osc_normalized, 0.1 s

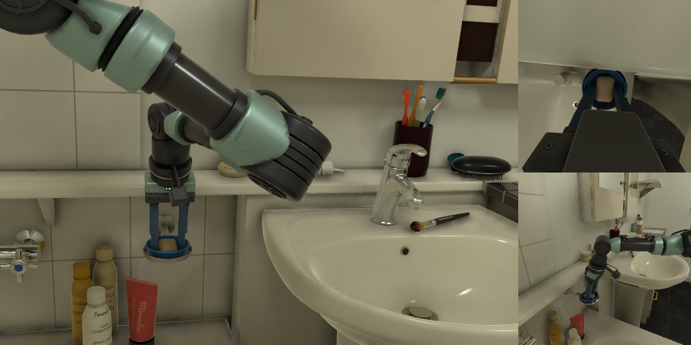R 409 -145 790, 26 0 -96, 1 -100 0, 35. Camera -501 -88 1180, 94 -22 -27, -22 -97 5

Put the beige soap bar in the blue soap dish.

[-0.022, 0.000, 0.078, 0.000, 0.000, 0.000, 0.12]
